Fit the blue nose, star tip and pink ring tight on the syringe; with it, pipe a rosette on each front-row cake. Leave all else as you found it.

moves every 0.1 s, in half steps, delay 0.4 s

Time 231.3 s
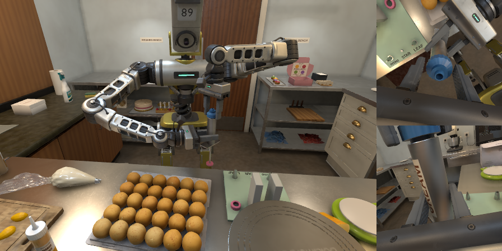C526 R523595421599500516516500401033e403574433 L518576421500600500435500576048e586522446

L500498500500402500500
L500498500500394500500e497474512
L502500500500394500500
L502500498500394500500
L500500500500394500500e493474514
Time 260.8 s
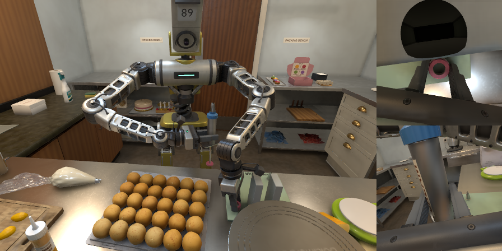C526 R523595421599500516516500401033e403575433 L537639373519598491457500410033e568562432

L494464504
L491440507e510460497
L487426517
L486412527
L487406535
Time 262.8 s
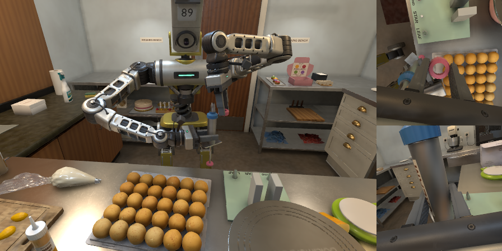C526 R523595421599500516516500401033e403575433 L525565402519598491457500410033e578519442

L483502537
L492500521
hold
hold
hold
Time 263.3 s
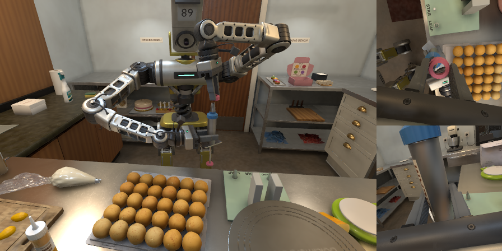C526 R523595421599500516516500401033e403575433 L519557419519598491457500410033e576510447

L500508500
L502516500
L502520500
L500520500
L500522502
L500526502
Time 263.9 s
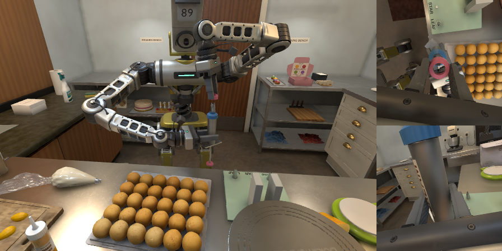C526 R523595421599500516516500401033e403575433 L518557420519598491457500410033e576510447

L500528500
L500526500
L500522500
L500518500
L500514500
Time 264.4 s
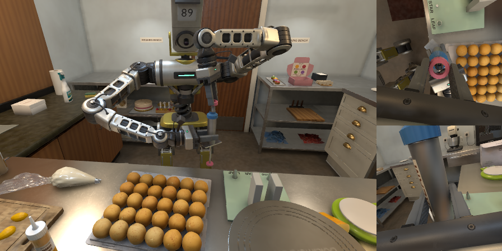C526 R523595421599500516516500401033e403575433 L519563421519598491457500410033e577512446

L500512500
L500508500
L500506500e500496502
hold
hold
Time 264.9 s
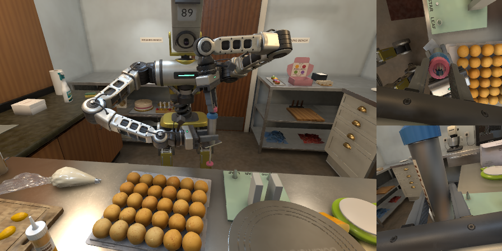C526 R523595421599500516516500401033e403575433 L519569420519598491457500410033e578514445

L500504500500500500510
L500504500500500500509
hold
hold
L500498500502500502500
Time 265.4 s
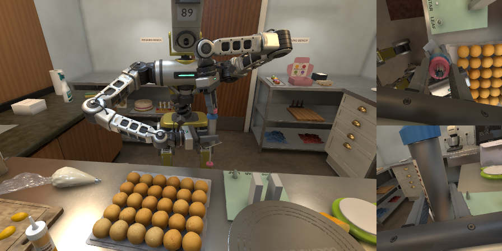C526 R523596421599500516516500401033e403575433 L519570420519598491457500410033e578514445

L498498500505500510500
L498500500509500519500
L500502500512500525500
L498500500510494525500
L498500502505470514500
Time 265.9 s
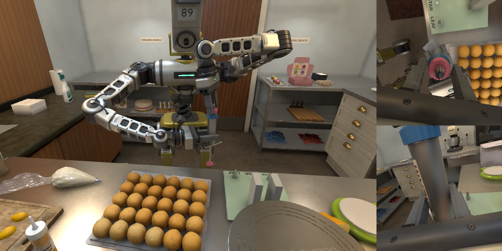C526 R523595421599500516516500401033e403575433 L519571420519598491457500410042e578515445

L498500502502444504500
L500500500500420500500e497480510
L500500500500402500500
L500500500500396500500
L500500500500396500500e495476512
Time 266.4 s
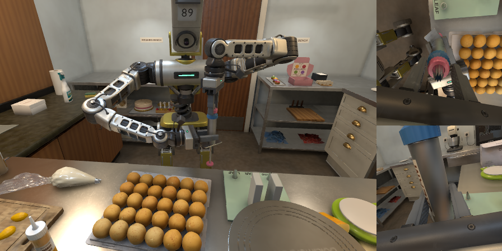C526 R523595421599500516516500401033e403575433 L518571420500600500466500406042e585519446

L500498500500396500500
L500498500500396500500
L500500500500396500500e491472515
L500500500500396500500
L500500500500396500500
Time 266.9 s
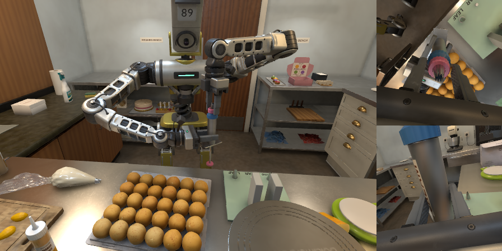C526 R523595421599500516516500401033e403575433 L518571420500600500550500414042e584514449

L500500500500396500500
L500500500500394500500
L500500500500394500500e483468519
L500500502500396500500
L500500502500396500500
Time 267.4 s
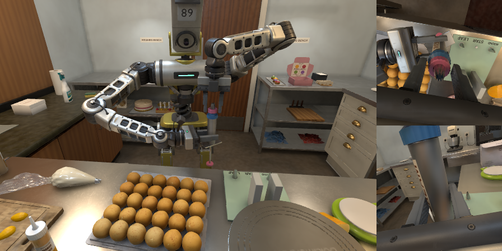C526 R523595421599500516516500401033e403575433 L518571420500600500599500484042e582507453

L500500500500396500500
L500498500500400498500
L500498500500418500500
L500500500500440500500
L500500500500464500500
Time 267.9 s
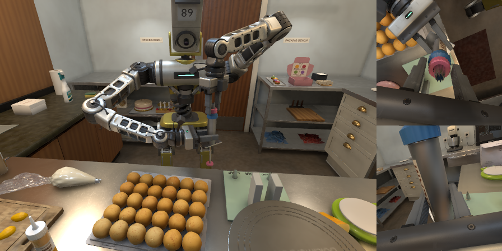C526 R523595421599500516516500401033e403575433 L518571420500600500568500573042e578499458

L500500500500484500460
L500500500500494500460
L500500500500498500466
hold
hold
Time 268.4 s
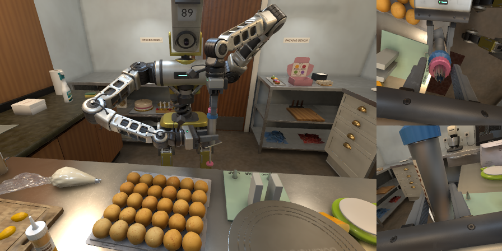C526 R523595421599500516516500401033e403575433 L518571420500600500497500600042e574494461

hold
hold
L500500500500528500500e502504496
L500500500500560500500
L500500500500582500500
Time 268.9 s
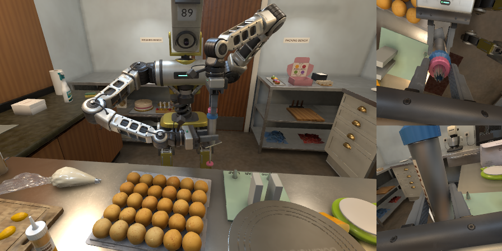C526 R523595421599500516516500401033e403575433 L518571420500600500495500600033e573494461

L500502500500590500500
L500502500500572500500
L500500500500550500500
L500500500500536500500
L500500500500534500500
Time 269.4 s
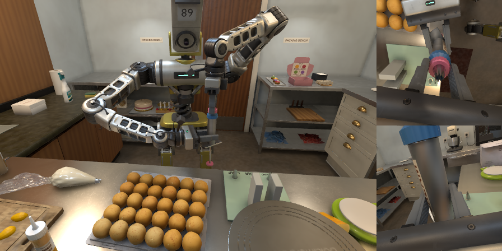C526 R523595421599500516516500401033e403575433 L518571420500600500524500597033e576497459

L500500500500534500500
L500500500500538500500
L500500500500562500500e507512492
L500502500500588500500
L500502500500600500500
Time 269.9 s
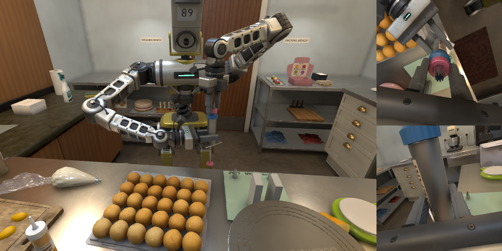C526 R523595421599500516516500401033e403575433 L518571420500600500574500568033e579501456

L500500500500596500500
L500500500500574500500
L500500500500548500500
L500500500500536500500
L500500500500534500500
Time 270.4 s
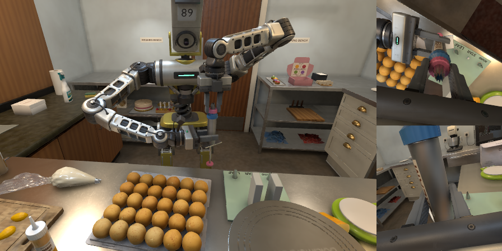C526 R523595421599500516516500401033e403575433 L518571421500600500598500518033e581506453

L500500500500534500500e502504498
L500500500500538500500
L500500500500562500500
L500500500500584500500
L500502500500572500500
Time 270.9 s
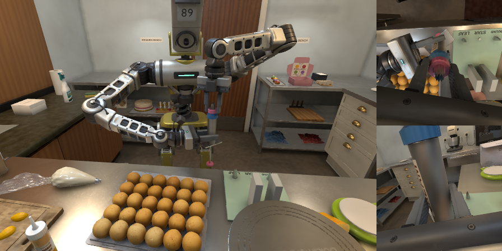C526 R523595421599500516516500401033e403575433 L518571421500600500592500460033e583510451

L500500500500548502500e504506498
L500500500500536502500
L500500500500534500500
L500500500500534500500
L500500500500538500500
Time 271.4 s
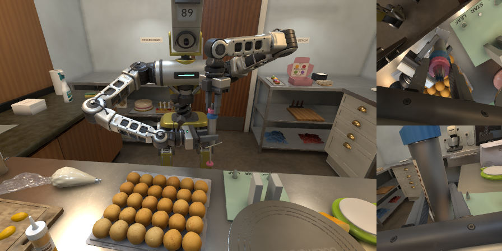C526 R523595421599500516516500401033e403575433 L518571420500600500556500417033e584514449

L500500500500562500500
L500500500500588500500
L500502500500598500500e505518492
L500502500500602500500
L500500500500604500500
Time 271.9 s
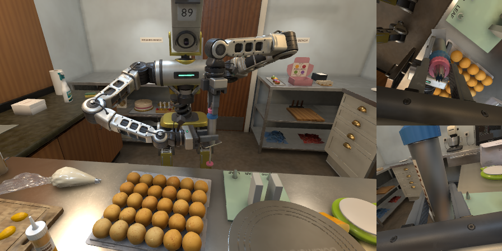C526 R523595421599500516516500401033e403574433 L518571420500600500528500404033e585516448

L500500500500598500500
L500500500500574500500
L500500500500548500500e500502500
L500500500500536500500
L500500500500534500500
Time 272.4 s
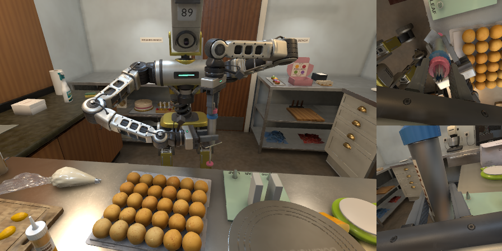C526 R523595421599500516516500401033e403575433 L518571421500600500447500415033e585522445

L500500500500534500500
L500500500500538500500
L500500500500562500500
L500500500500588500500
L500502500500600500500e500516494
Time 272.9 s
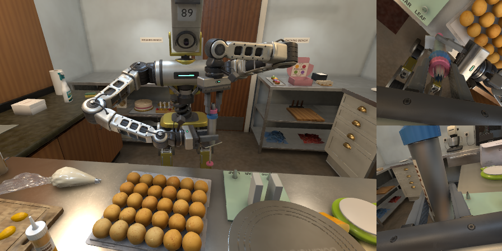C526 R523595421599500516516500401033e403575433 L518571421500600500408500460033e586524445

L500502500500600500500
L500500500500584500500
L500500500500564500500
L500500500500540500500
L500500500500520500510
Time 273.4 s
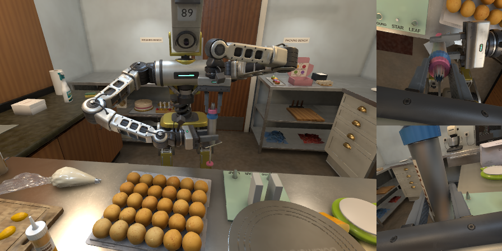C526 R523595421599500516516500401033e403575433 L518571420500600500403500524033e586528443

L500500500500508500509
hold
hold
L498500500500494500500
L498500500500470500500
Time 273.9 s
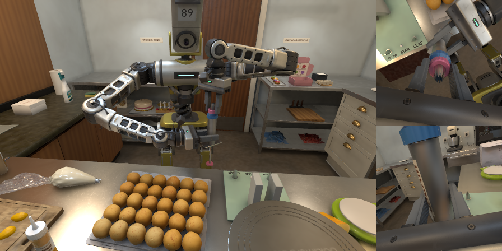C526 R523595421599500516516500401033e403575433 L518571420500600500427500569038e586531442

L500500500500442500500e502484506
L500500500500418500500
L500500500500402500500
L500500500500396500500
L500500500500394500500e501476510
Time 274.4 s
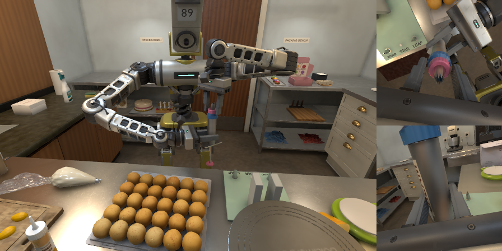C526 R523595421599500516516500401033e403575433 L518571420500600500422500563042e585531442

L500500500500394500500
L500498500500394500500
L500500500500394500500
L500500500500392500500e499478510
L500500500500394500500
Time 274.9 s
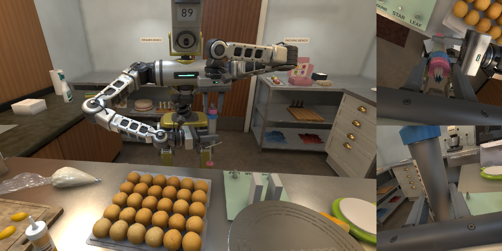C526 R523595421599500516516500401033e403575433 L518571420500600500402500479042e585525444

L500498500498394500500
L500500500498394500500e497476512
L500500500500394502500
L500500500500394500500
L500500500500394500500e493474512
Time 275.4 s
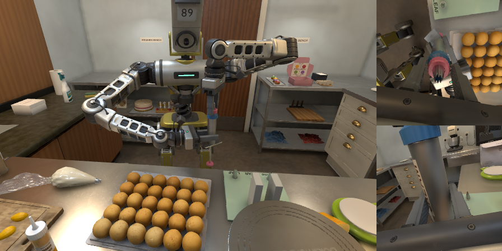C526 R523595421599500516516500401033e403575433 L518571420500600501456501410042e585520446

L500500500500394500500
L500500502500394500500
L500500500500394500500
L500500500500394500500e489470517
L500500500500392500500
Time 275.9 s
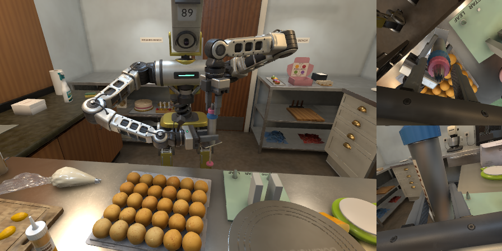C526 R523595421599500516516500401033e403575433 L518571420500600500560500420042e584514449

L500498500500394500500
L500498500500394500500
L500500500500394500500
L498500500500394500500e480466521
L500500500500394500500
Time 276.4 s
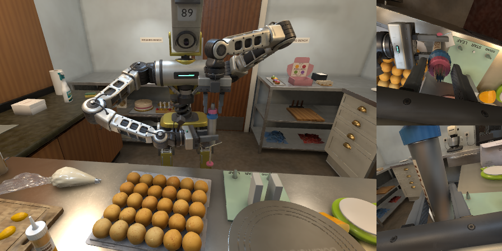C526 R523595421599500516516500401033e403575433 L518571420500600500600500507042e582506453

L500500500500394500500
L500500502500398500500
L500500502500416500500
L500500500500438500500
L500500500500464500500
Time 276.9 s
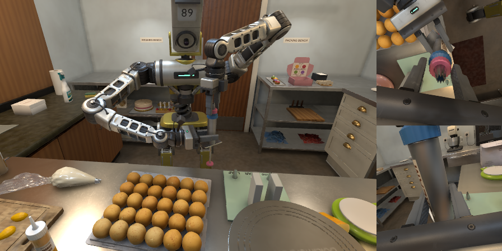C526 R523595421599500516516500401033e403575433 L518571420500600500548500588042e577498458

L500500500500484500460
L500500500500494500460
L500500500500498500460
hold
L500500500500502500466
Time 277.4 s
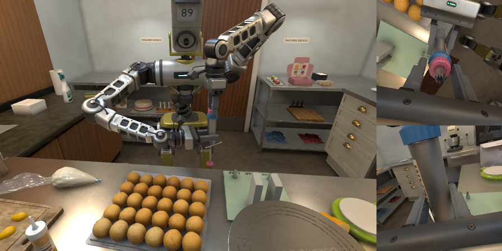C526 R523595421599500516516500401033e403575433 L518571420500600500482500598042e573493462

hold
hold
hold
hold
L500500500500528500500
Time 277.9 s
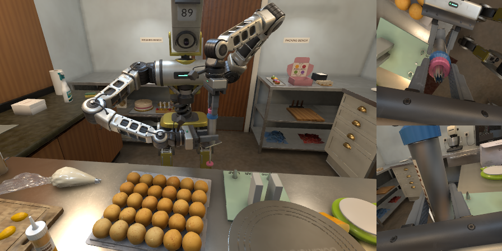C526 R523595421599500516516500401033e403575433 L518571420500600500479500598033e572493462

L500500500500560500500
L500500498500584500500
L500500498500598500500
L500500500500604500500e519526483
R500500502498500500500 L500500500498604500500
L500500500498604500500
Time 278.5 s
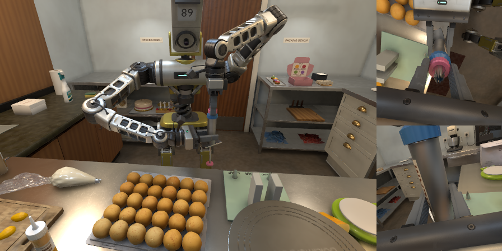C526 R523595421599500516516501401033e403575433 L518571420500600500509500600033e574495460

L500500498500606500500
L500500498500606500500
L500500498498606500500e513524487
L500500498498606500500
L500500498500604500500
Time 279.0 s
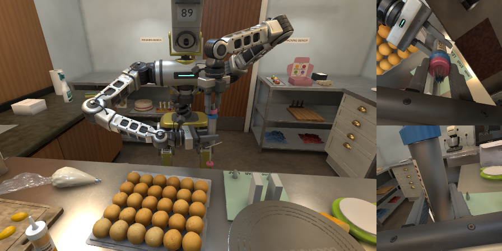C526 R523595421599500516516500401033e403575433 L518571421500600500587500549033e580503455

L500500498500604500500
L500500498498606502500e509522491
L500500500498606502500
L500500500500606500500
L500500498500606500500
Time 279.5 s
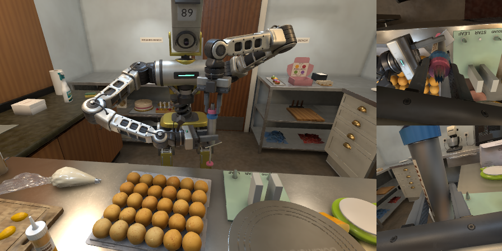C526 R523595421599500516516501401033e403575433 L518571420500600501589500454033e583510451

L500500498500606500500e507518492
L500500500498606500500
L500500500498606500500
L500500498500606500500
L500500498500604500500e501518492
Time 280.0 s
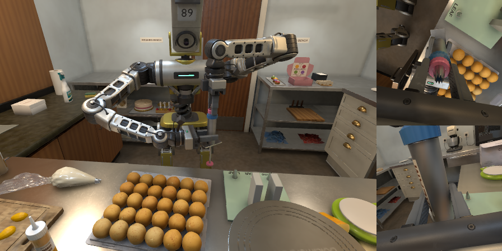C526 R523595421599500516516501401033e403575433 L518572420500600501519500402033e585517447

L498500500500604500500
L498500500498606500500
L500500498500606500500
L500500498500606500500e500514494
L500500500500606500500
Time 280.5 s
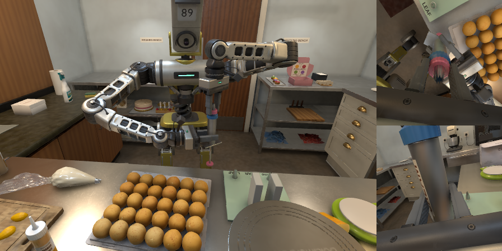C526 R523595421599500516516500401033e403575433 L518572420500600500422500437033e586523445

L500498500498604500500
L500500500498586500500
R500500500 L500500500500564500500
L498500500500540500500
L498500500500520500510
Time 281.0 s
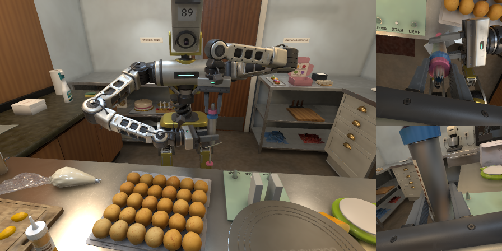C526 R523595421599500516516501401033e403575433 L518572420500600500405500531033e586528443

L500498500500508500500
hold
L500500500
L500500500500496500500
L500500500500472500500e500488504
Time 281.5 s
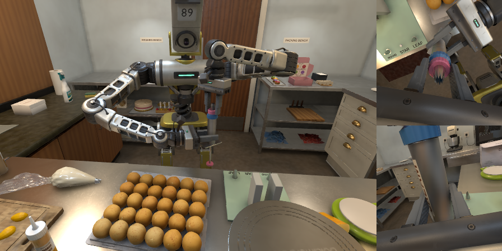C526 R523595421599500516516500401033e403575433 L518572420500600500427500568043e585531442

L500500500500442500500
L500500500500420500500
L500500500500410500500
L500500500500404500500e501482508
L500500502500402500500
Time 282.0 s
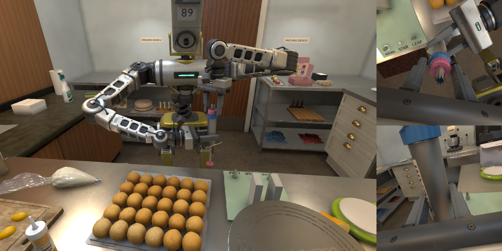C526 R523595421599500516516500401033e403575433 L518572420500600500421500562043e585530442

L500500500500402500500
L500500500500404500500
L500500500500404500500e501478510
L500500500500402500500
L500500500498402500500
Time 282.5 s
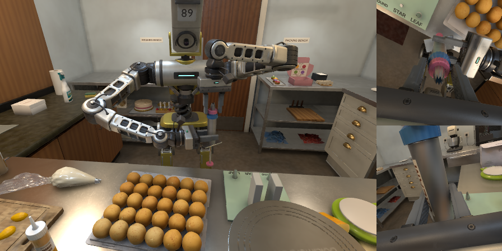C526 R523595421599500516516500401033e403575433 L518572420500600500401500483043e586526444

L500500500500404500500
L500500502500404500500e497478510
L500500500500406500500
L498500500500420500500
L500500500500440500500
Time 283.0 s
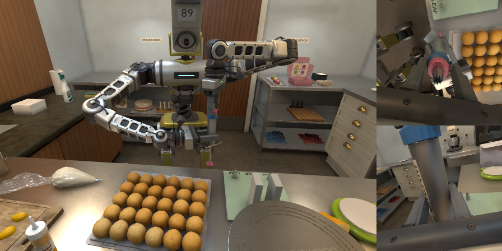C526 R523595421599500516516500401033e403575433 L518572420500600500461500408043e585521446

L500500500500464500500
L500500500500484500460
L500500500500494500460
L500500500500498500460
hold
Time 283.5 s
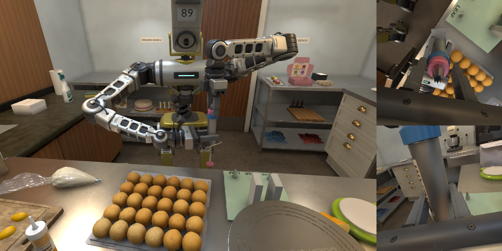C526 R523595421599500516516500401033e403575433 L518572420500600500531500405043e585517448

hold
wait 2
L500500500498528500500
L500500500498558500500e502506498
L500500500500576500500
L500500498500584500500
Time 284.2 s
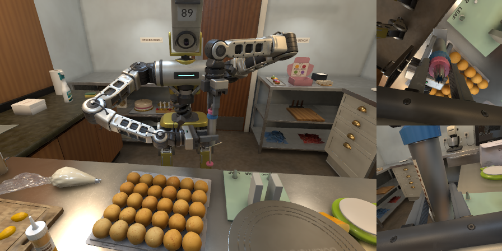C526 R523595421599500516516500401033e403575433 L518572420500600501536501407033e585517448

L500500498498586500500
L500500498498584500500
L500500500500586500500e502512494
L500500498500584500500
L500500498498578500500
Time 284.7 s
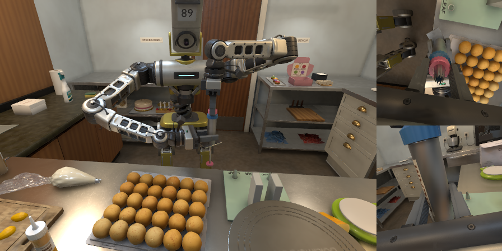C526 R523595421599500516516500401033e403575433 L518572420500600500476500403033e585520446

L500500500498572500500
L500500500500560500500
L500500500500550500500
L500500500500542500500
L500500500500536500500e500500500
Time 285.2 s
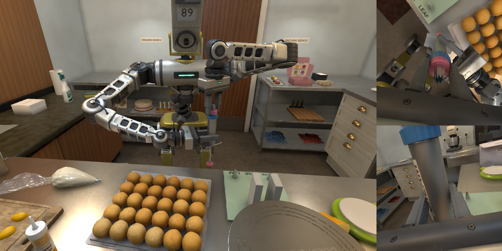C526 R523595421599500516516500401033e403575433 L518572420500600500420500441033e586524444

L500500500500530500500
R500498502500496500500 L500500502500526500500
R500500502500494500500 L500500502500522500500
L500500500500518500500
L500500500500512500500
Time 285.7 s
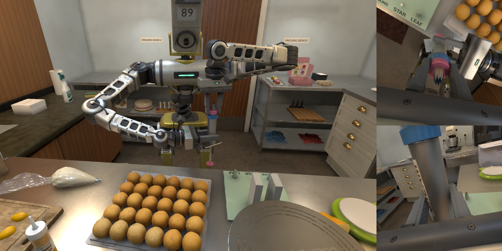C526 R523595421599500515515500401033e403575433 L518572420500600500402500480032e586526444

R500498502502494498500
L500500502500506500500
hold
hold
L498500502502504500516
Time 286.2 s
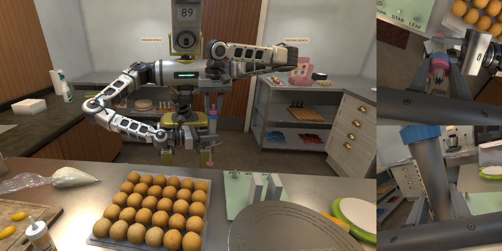C526 R523595421599500515515500401033e403575433 L518572420500600500400500495032e586527443

hold
L500500500
hold
R500500500500502500500 L500476498
L498436496498500500500
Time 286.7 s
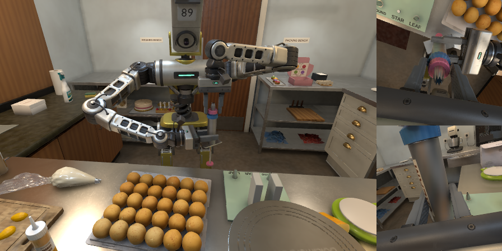C526 R523595421599500516516500401033e403575433 L518572420500600500400500496041e586527443

R498500500498502500500 L495418488492504501500
L492428479480512502500
R496494494500502500500 L490442471472516504460
R489486481500504500500 L488446467469516506460e499474514
R480478466500508500500 L487446465469516506460
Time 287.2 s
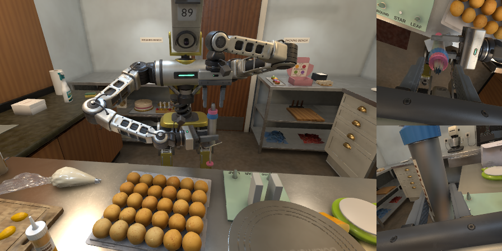C526 R523595421599500517517500401033e403575433 L518563420500600499400500497048e585524444

R475472454500510500500 L487446465467516506485
R474470444500510500500e484470499 L487446465467516506500
R473470434500512500500e488468497 L486444467469516506500
R475476430500512500500 L486444467470514504500
R481482434500510500500 L484444467468514504500
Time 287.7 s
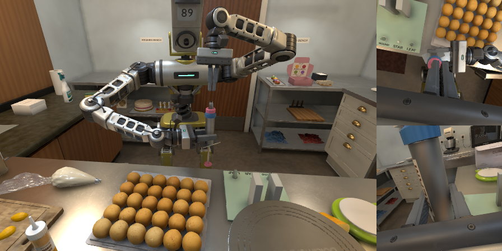C526 R521593417599500513513500401033e401573433 L515548412494597476401497511003e584517447

R486486441500510500500 L484446467469516506500
R488486447500508500500 L486448469471516506500
R491490461516506499500 L492460477478512504500
R497496482542504499500 L497480490
R500500498568502499500
